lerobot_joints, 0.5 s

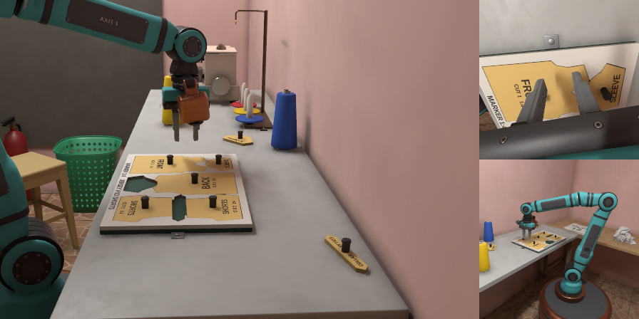R joints -28 -18 126 0 73 106, 411 183 74, 0 0 -100, 98 20 0, 36. Camera 515 -1068 430, 2 95 -32, 100 -2 2
{"j1.pos": -27.7, "j2.pos": -18.1, "j3.pos": 125.5, "j4.pos": -0.1, "j5.pos": 72.7, "j6.pos": 106.3, "grip.pos": 33}

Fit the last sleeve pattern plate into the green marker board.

{"j1.pos": -35.6, "j2.pos": -4.0, "j3.pos": 113.1, "j4.pos": 0.3, "j5.pos": 70.8, "j6.pos": 114.9, "grip.pos": 33}
